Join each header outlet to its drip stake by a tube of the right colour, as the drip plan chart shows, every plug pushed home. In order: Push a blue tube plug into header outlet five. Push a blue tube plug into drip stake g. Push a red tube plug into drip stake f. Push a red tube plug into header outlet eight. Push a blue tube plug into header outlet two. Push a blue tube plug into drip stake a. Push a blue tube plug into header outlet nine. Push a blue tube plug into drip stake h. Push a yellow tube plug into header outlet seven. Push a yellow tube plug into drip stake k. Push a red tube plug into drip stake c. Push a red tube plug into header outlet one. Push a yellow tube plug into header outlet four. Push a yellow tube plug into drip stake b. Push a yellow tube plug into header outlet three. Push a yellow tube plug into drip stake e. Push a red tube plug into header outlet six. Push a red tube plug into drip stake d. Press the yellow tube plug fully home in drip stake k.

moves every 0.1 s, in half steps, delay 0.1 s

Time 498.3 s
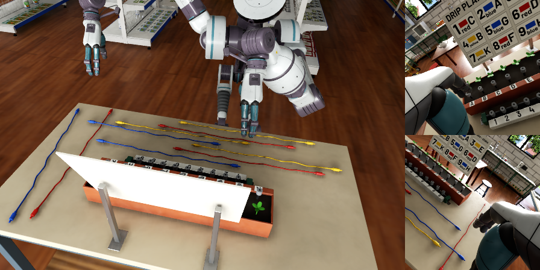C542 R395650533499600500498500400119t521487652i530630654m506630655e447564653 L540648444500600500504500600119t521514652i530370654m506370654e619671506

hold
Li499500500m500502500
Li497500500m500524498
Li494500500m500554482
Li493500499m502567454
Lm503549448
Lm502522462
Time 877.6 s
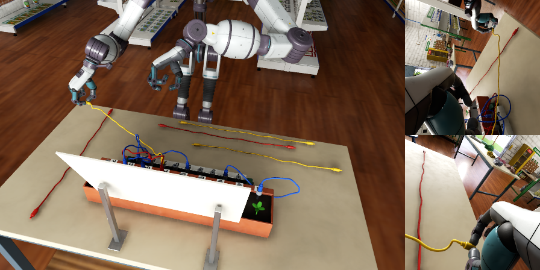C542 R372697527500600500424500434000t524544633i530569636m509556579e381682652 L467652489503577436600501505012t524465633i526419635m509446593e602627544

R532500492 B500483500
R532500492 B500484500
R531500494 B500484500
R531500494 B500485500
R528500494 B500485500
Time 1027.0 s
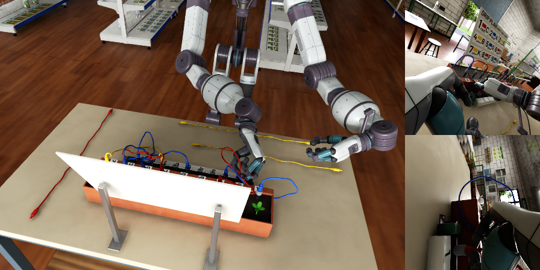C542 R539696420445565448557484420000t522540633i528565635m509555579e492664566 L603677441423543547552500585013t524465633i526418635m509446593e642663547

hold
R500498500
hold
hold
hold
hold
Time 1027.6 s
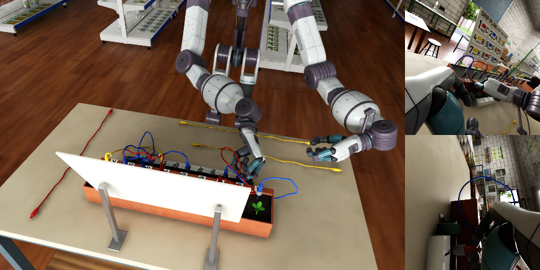C542 R539696420445565447557484420000t522540633i528565635m509555579e492664566 L603677441423543547552500585013t524465633i526418635m509446593e642662547

R500500503t503515494i502488493m500501501 L497500503497502497500
Rt503508497i501498497m500500506 L494496506491504495500
Rt502500499i499510500m500499511 L493488510483508489500
Rt501497500i496513500m500500509 L492484514477510486500
R503496503i497513500m499501509 L490480516473512485500
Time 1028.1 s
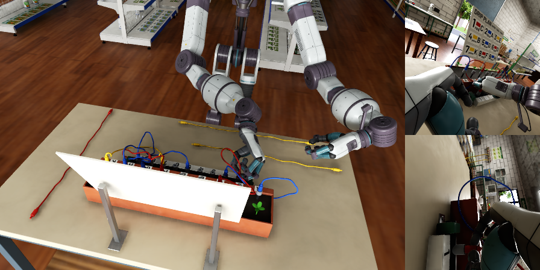C542 R539696421445565447557483420002t524540633i529571635m509554587e492664566 L602676442428552546556505583013t524465633i526418635m509446593e642663548

R506494506i498507500m499501508 L489482514471512484500
R510486510i499502500m499500507 L489480514470512482500
R516478515 L488480516470514482500
R520462522i500499500m500500501 L486480517471514484500
R522448526500502497500i500499500m500500498 L488480519471512484500
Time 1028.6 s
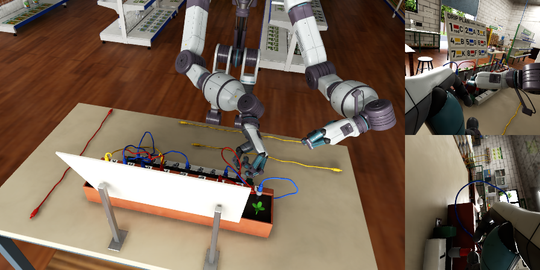C542 R542692423445565447557483420010t524537633i526580635m508555596e491665566 L599671446443574536566516573013t524465633i526418635m509446593e645665551

R516436529503508491500 L488480519471512484500
R509430531505514489500m500500497 L488480519471514484500
R498432531508518483500 L488480519470514482500
R485442533508522477500 L489482517471512481500
R471456539511526474500e502508504 L488482519471512484500
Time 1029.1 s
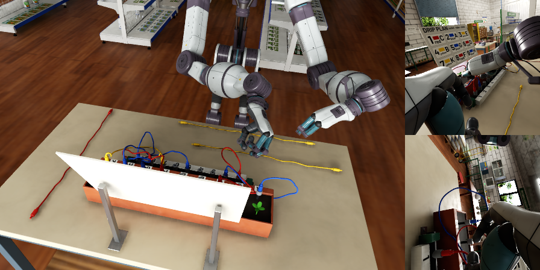C542 R544675432448573455547481414010t524537633i526579635m508555593e492665567 L597667450460590518578523559013t524465633i526418635m509446593e649667555

R459468543511528474500e496512510 L488482519471514484500
R443484551511528474500e469512518 L488482519471514484500
R434496558509528473500e444508521 L488480519470512482500
R425506561511528474500e417498520 L486484520470512482500
R424510563511526474500e404490519 L486484520471514484500
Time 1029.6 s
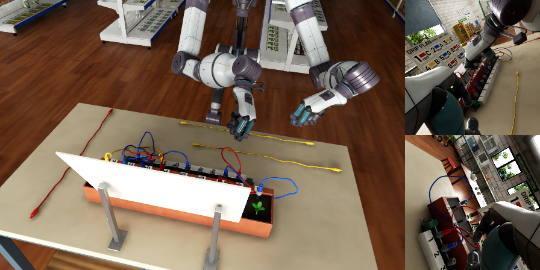C542 R531670446460587473520480404009t524537633i526579635m508555593e486668571 L595662454477597496587523543013t524465633i526418635m509446593e653669559

R422508561511526474500e409492526 L488482519471514484500
R424512563512526473500e433508538 L488484519473512482500
R427522563512526473500e456524549 L489486520470512482500
R428530561511526474500e469532556 L489486520470514482500
R429544560512526476500e473536563 L489486520471514484500
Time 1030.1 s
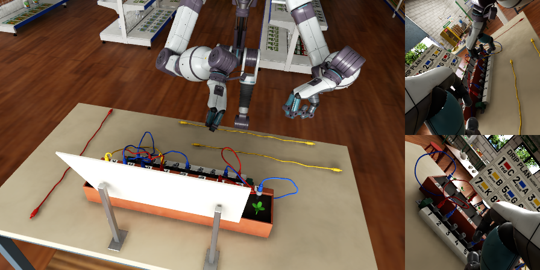C542 R512674463478597488493486401009t524537633i526579635m508555593e466670580 L592658458491595471595517527013t524465633i526418635m509446593e657670564

R431558558511524477500e476536568 L488484519471512484500
R435568554509522479500e478536573 L489486520470512482500
R442572550508520480500e482534571 L488488519470512482500
R456576538507516484500 L491488519473512482500
R471578525504510490500 L492490517476512485500
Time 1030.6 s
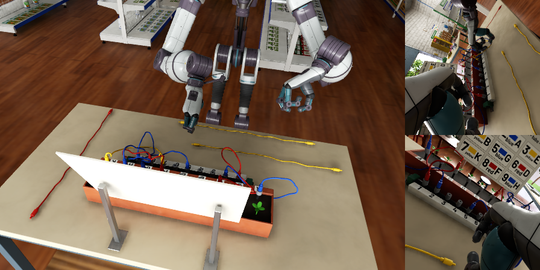C542 R495691478497600499472498404009t524537633i526579635m508555593e459680599 L589653462501584446599507512013t524465633i526418635m509446593e662670569

R486562512503506497500 L495492511481508491500
R494542503 L497496506489506495500
R499522499500500500500 L499498501494504497500
hold
R500500500
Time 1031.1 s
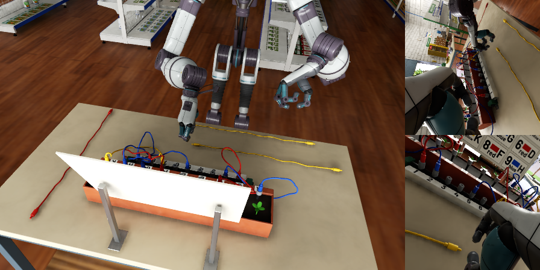C542 R493703480500600500468500405009t524537633i526579635m508555593e460684607 L588651464503576436600500506013t524465633i526418635m509446593e666670572

hold
R503502500
R507508496500496500500
R513518493500494500500
R520528488500490500500
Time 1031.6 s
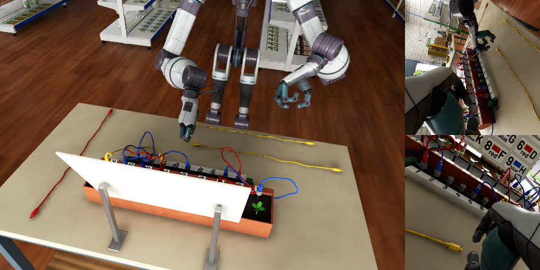C542 R494704480500600500470500405009t524537633i526579635m508555593e460684607 L588651464503577436600500506013t524465633i526418635m509446593e666670572

R525534485500488500500
R521532487500490500500
R511528491500494500500
R503522497
R500520500
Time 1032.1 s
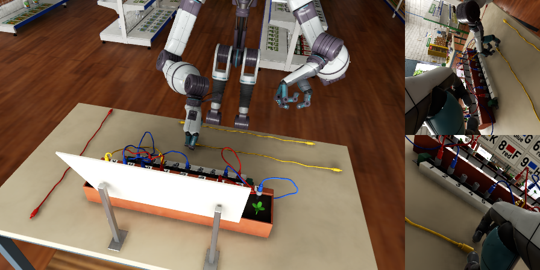C542 R498712477500600501478501403009t524537633i526579635m508555593e462684606 L588651464503577436600500506013t524465633i526418635m509446593e666670572

R501518501
R501512501
R500508500
hold
R501506501
Ri500501502
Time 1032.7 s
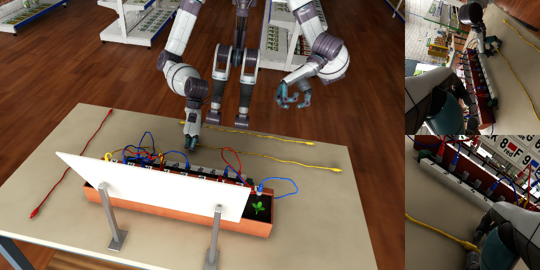C542 R498714477500600500478500403009t524537633i526579634m508555593e462685607 L588651464503577436600500506013t524465633i526418635m509446593e666670572

Rt501501500i500500501
Rt500504500i500496501
R501504501t500505500
Ri500496501
Rt500503500i500496501
Rt500503500i500496501
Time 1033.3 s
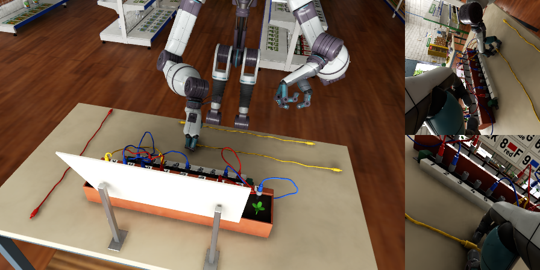C542 R498714477500600500478500403002t524542633i527575635m508554593e462685607 L588652464503577436600500506013t524465633i526418635m509446593e666670572

Rt500503500i500496501
Rt500499499i500500501
Rt501504497i501496498m500500498
Rt502509495i502492495m501499496
Rt502513494i502489494
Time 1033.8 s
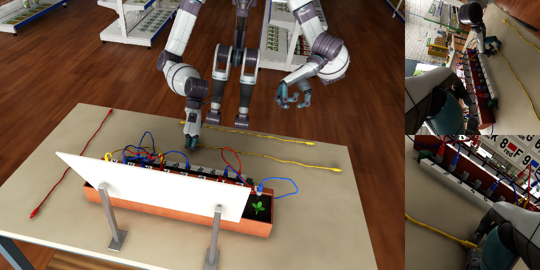C542 R498714477500600500478500403000t524543632i527572634m508555592e462685607 L588651464503577436600500506013t524465633i526418635m509446593e666670572

Rm500500496
Ri502489495m500500496 L499500501
R500496500m500500496 L493498504
R501486501t502511495m500500496 L482496508
R503468500498498496500m500500496e489494495 L468490514
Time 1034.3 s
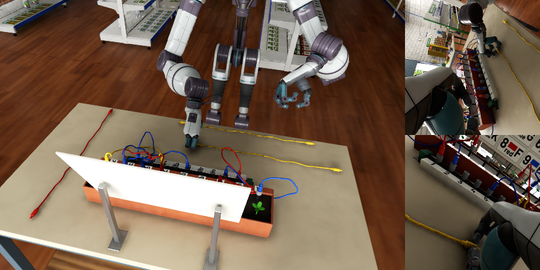C542 R498714477500600501478501403000t524545632i528571634m509554585e462685607 L587651465503577436600500506013t524465633i526418635m509446593e666671572

R504452501498498490500 L457486522
R506444503498498482500i501489495m500500496 L447484527e467510485
R509440503498496473500 L443482528e461510483
R507444504499496466500 L443484528
R509448503498494462500i502489494m500502498 L443484528
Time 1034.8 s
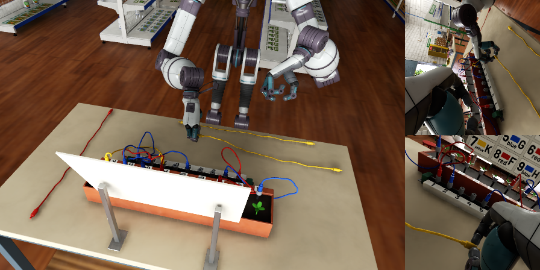C542 R501701478515599499480502402000t524545632i527570635m509554580e460684606 L574647471503576436600500506013t524465633i526418635m509446593e659672568

R509452503498494462500 L444484527
R510452504498496462500 L443482528500500500500
R510452504496496460500 L443484528e456504480
R511454503496494460500 L443482528e451504479
R511458503498494462500 L441482527e454502478
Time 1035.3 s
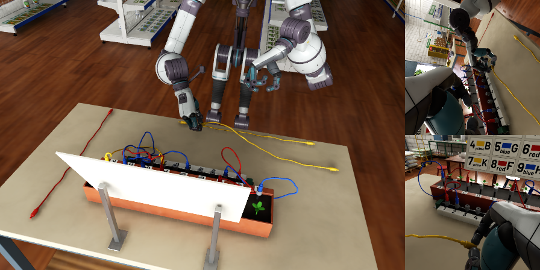C542 R505687478548588498486505401000t524545632i527570634m509556578e460685608 L559642479504576436600500506013t524465633i526418635m509446593e649673563

R513462504498494462500 L443484525e454500478
R514464505495494462500 L444482527e454500478
R514468505495496462500 L444484530e453500480
R516470504498496462500 L443482528500500500500e451498479
R516468504498494462500 L444482527e450496480
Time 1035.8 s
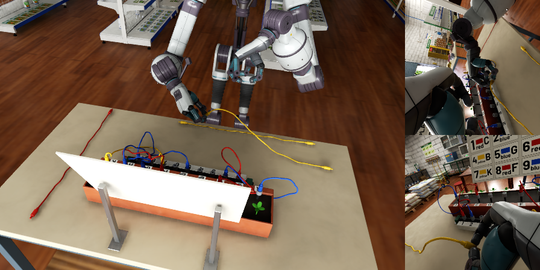C542 R510676480575566498493505400000t524545632i527570634m509556578e464687610 L544638486504576436600500506013t524465633i526418635m509446593e637674557

R516470504498494462500 L444484527e449496481
R518472504498494462500 L445488525
R518472504498494462500e506506511 L451494514
R517470505496496460500e499504513 L459502502
R516472504496496460500e506506511 L464514491
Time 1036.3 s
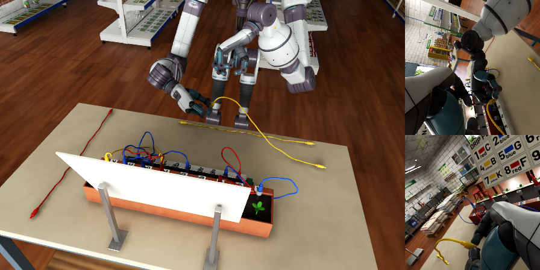C542 R516666481593537502501504400000t524545632i527570634m509556578e470690611 L530634491504576436600500506013t524465633i526418635m509446593e624673553

R518474504498496462500e504506510 L470524482
R520470502498496465500e511506505 L474524478
R517476502498496468500e514506505 L474524478
R513484504497496475500e509504505 L475526479
R509488503498498482500e499502504 L478522479
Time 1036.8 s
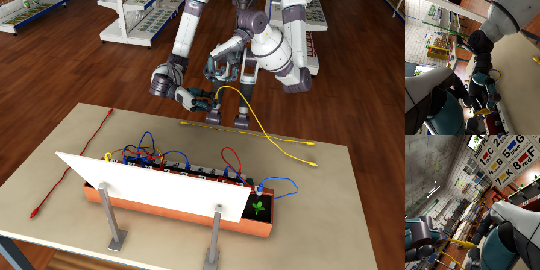C542 R521658482600506505505501400000t524545632i527570634m509556578e472691613 L522640486504577436600500506013t524465633i526418635m509446593e619674553

L483516486
L488512492
L496504496
hold
hold
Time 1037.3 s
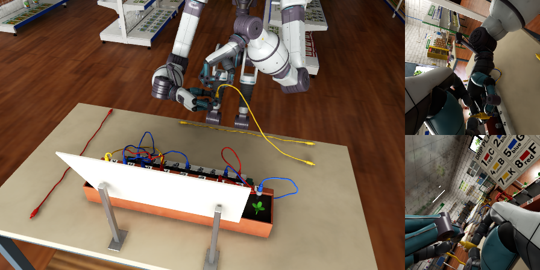C542 R521656482600500506506500400000t524545632i527570634m509556578e472691614 L518644483504577436600500506013t524465633i526418635m509446593e617674553

hold
hold
L498510496496500504500
L500520492490500507500
L501530490486502512500
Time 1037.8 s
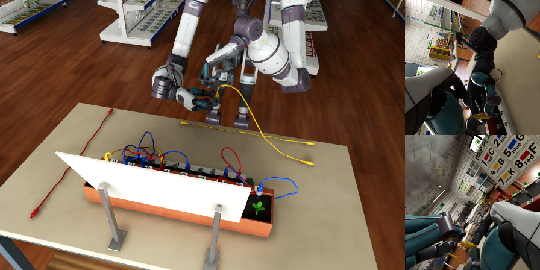C542 R521656482600500506506500400000t524545632i527570634m509556578e472691614 L518645483502575434600502506013t524465633i526418635m509446593e618675554

L501532487481504515500
L503532489482502513500
L503526491488502510500
L498514496492502506500
Rt502512495i502487493
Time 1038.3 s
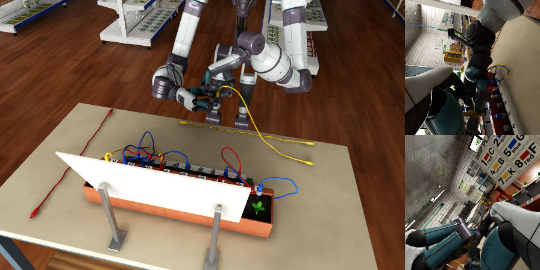C542 R522656482600500506506500400000t524545632i527570635m509556578e472691614 L518651480494566425599513503013t524465633i526418635m509446592e625682564

L500504500500500500500
hold
Lm500500501
hold
hold
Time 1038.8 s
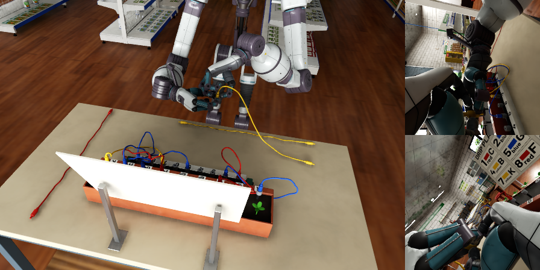C542 R521656482600500506506500400000t524545632i527570635m509556578e472691614 L518652480494566425599513503013t524465633i526418635m509446593e626682565

Lt500499500i500501500
Lt500496500i500504500
Li500505500
Lt500496500i501505500
Lt500502500i501505500
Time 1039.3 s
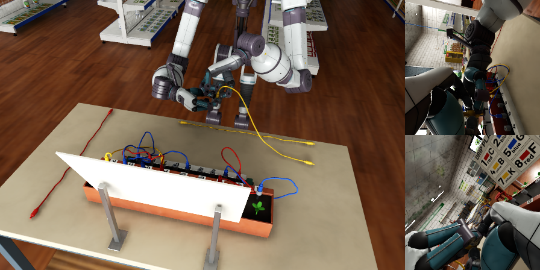C542 R521656482600500506506500400000t524545632i527570635m509556578e472691614 L518652480494566425599513503008t524462633i526422635m509446593e626682565

Lt500503500i501505500
Li500505500
Li500505500
Li500505500
Li501505500
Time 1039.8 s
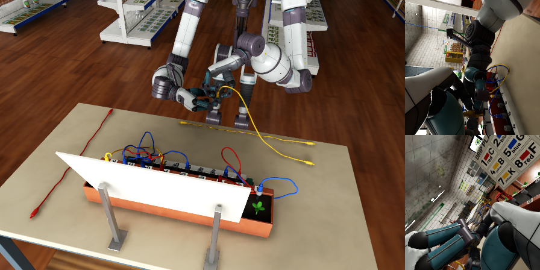C542 R521656482600500506506500400000t524545632i527570635m509556578e472691614 L518652480494566425599513503007t524465633i527430635m509446593e626682565

Li501505500
Lt500497499i500502499m500500499
Lt500499500i500501500m500500501
L501500499m500500501
Lt500494498i501507497m500500499
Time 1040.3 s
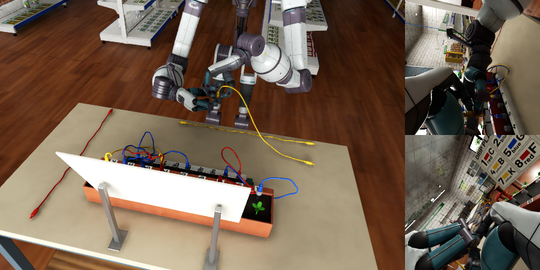C542 R522656482600500506506500400000t524545633i527570635m509556578e472691614 L518652480494566425599513503004t524464633i527432636m509446593e626682565

Lt501488495i502512493m500501496
Lt501484493i503516490
Lt501484494m500500496
Lm500500496
Li503515491
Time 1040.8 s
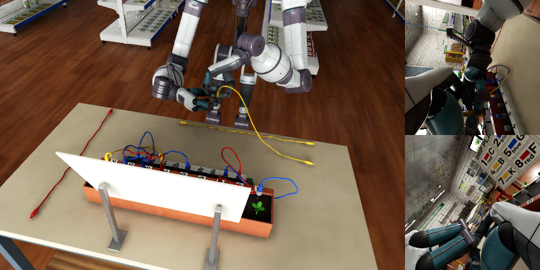C542 R522656482600500506506500400000t524545633i527570635m509556578e472691614 L518652479494566425599513503001t524461632i529435635m509445590e626682565

Lt502485494m500500496
hold
hold
Lm500500496
hold
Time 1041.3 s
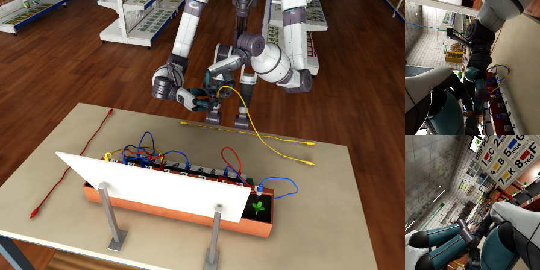C542 R522656482600500506506500400000t524545633i527570635m509556578e472691614 L518652479494566425599513503001t524461633i528435635m509445587e626682565

hold
Lm500500496
Rt502508497i502491495
Rt500502499i500498499
Rt500499500i500501500 Lm500500497
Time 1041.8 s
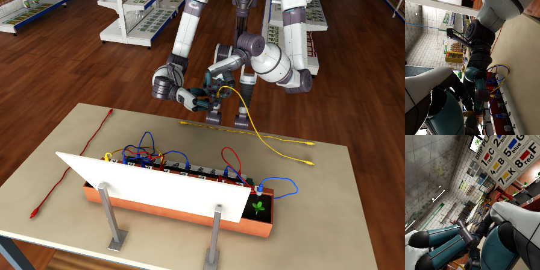C542 R522656482600500506506500400000t524544633i527570635m509556578e472691614 L518652479494566425599513503001t524461633i528435635m509444581e626682565

Lt502487495i503513493m500500497
Rt500499500i500501500 Lt501491497i502510495m500500497
Lt501493498i502508496
Rt500496499i499503499
Rt501492499i499508499m500499505 Lt501492497
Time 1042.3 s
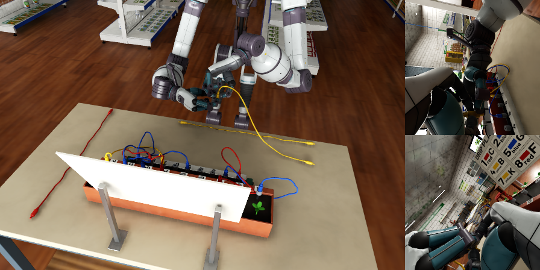C542 R521656482600500506506500400001t523542633i527573636m509556578e472691614 L518652479494566425599513503002t524462633i528434636m509444578e626682565

Rt501490500i499509499m500498509 Li501509495
Rt501494500i499506500m500499510
Rt500499501m500500509
Ri500500501m500500506
R497500500 L500498500
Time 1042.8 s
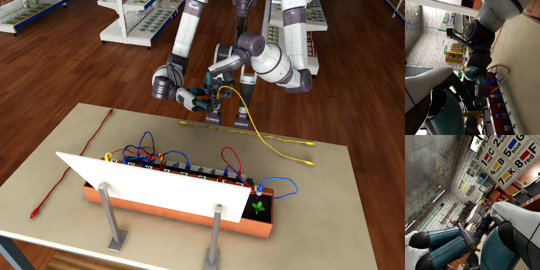C542 R521656482600500506506500400013t524534633i526581635m509554590e472691614 L518652479494566425599513503002t524462633i529434636m509444578e626682565

R492502500t500501500 L499494499
R480504500m500500501 L497492492500496500500
R465506497 L491498475503492500500
R448510494500498503500 L483510454504486501500
R432516490499498507500 L476528430504480501500
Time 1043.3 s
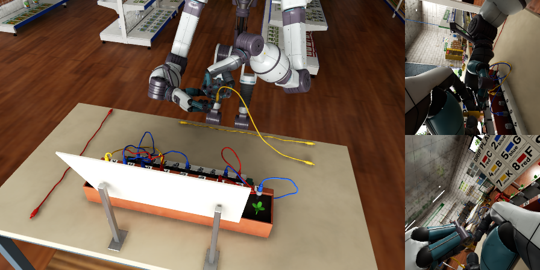C542 R516657482600500506506500400012t524535633i526581635m509554593e470691614 L517651476496567426599513507002t524462633i529434636m509444578e624682564

R420522488499498513500 L472544416507476501500t501491497i501510495m500500501e457486476
R415524485498496517500 L469550410507474501500t501489496i501511494e469472460
R410524484498496520500 L471550406507472501500t502487495i502513493e476462450
R409528482499496521500 L471554406507474501500t502486494i503514491e476456444
R408528484499496521500 L471552406506474503500t502484493i503515490e481446435
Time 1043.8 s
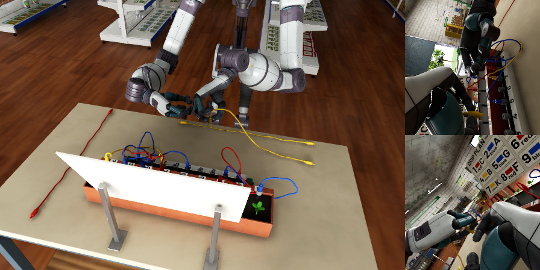C542 R494664478599514509509499400012t524535633i526581635m509554593e458684609 L510664453512572432594513531002t523462633i528435636m509444578e613676555

R408526484498496520500 L474552406506474503500t502483493i503516490e468450447
R409528482498498520500 L478554413504476501500e447468469
R410526484498498523500 L478558430504482501500t503483493
R411528487498496523500 L483562448501488501500
R415524485498496520500 L489560465
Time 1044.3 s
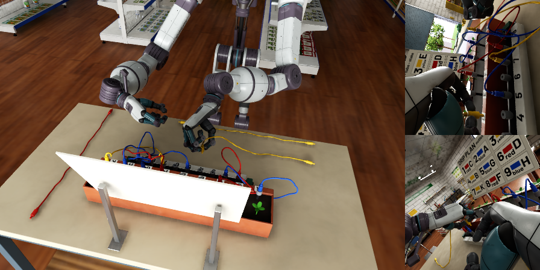C542 R469673474594532512513499401012t524535633i526581635m509554593e445673602 L505679431525576440586511551001t523461633i528435636m509444579e602666544

R428522486499498518500 L495556479499498501500
R449516490500498514500 L500544489
R467508494499498510500 L500526494
R486502498 L500510497t503488495i502512492m500500499
Lt502492497i501509495
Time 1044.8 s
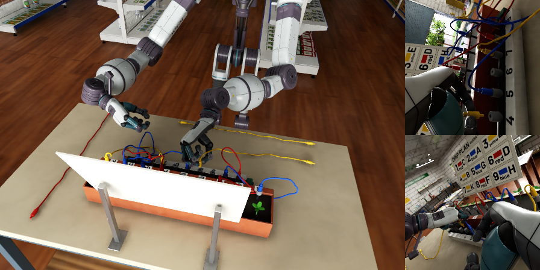C542 R454677471589543514515500401012t524535633i526581635m509554593e438664595 L503690427526576441584512552001t523461633i528435636m509444579e597666545

hold
Lt502491497
hold
L500502500
L500506503500500497500
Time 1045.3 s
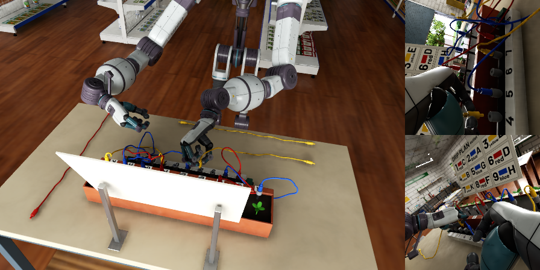C542 R454677471589543514515500401012t524535633i526581635m509554593e438664595 L503690426526576440585512552002t523462634i528435636m509444578e597666545

L500510503498500496500
L499510504497500494500
L500510503498500496500
L499510501500500497500
L500510500
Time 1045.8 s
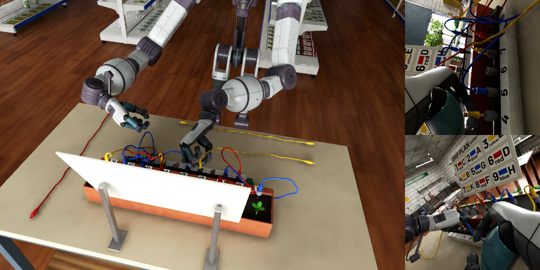C542 R454677471589543514515500401012t524535633i526581635m509554593e438664595 L504692427529574439585510552002t523462634i528435636m509444578e597667545

L500508500
L500508500
L500508500
L500508500t502489496i502510494m500500501
Lt502488495i502511493
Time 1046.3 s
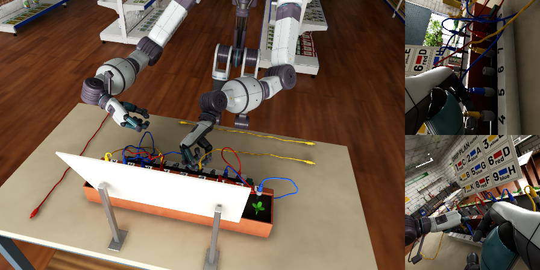C542 R454677472589543514515500401012t524535633i526581635m509554593e438664595 L503694427529574439585510552002t523462633i528435636m509444578e596667546

Lt503486494i503513492
Lt503485494i503514491
Lt503484493i502515490
Lt503483493i503516490
hold
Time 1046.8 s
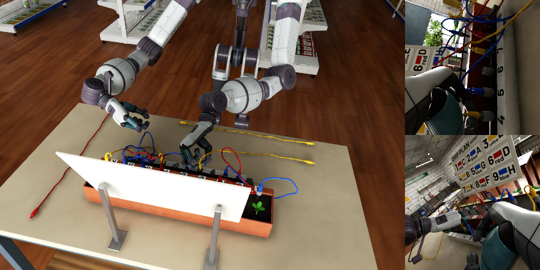C542 R454678472589543514515500401012t524535633i526581635m509554593e438664595 L503694427528574440585510552002t523461633i528435636m509444578e596667546

L503504500500500500500i503516490
L504508498499500504500
L506512500497500506500
L504516498499500504500
L503518497
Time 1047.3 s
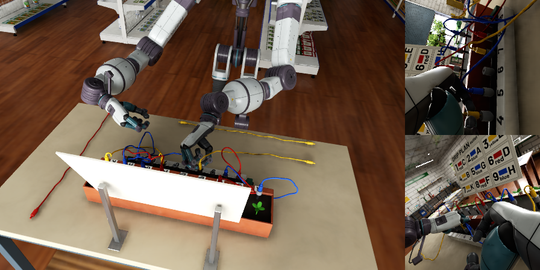C542 R454677472589543514515500401012t524535633i526581635m509554593e438664595 L504695427526575439585513552001t522461633i528435636m509444578e597668547

L503522497
L503524497
L503526497
L503524497
L504516498
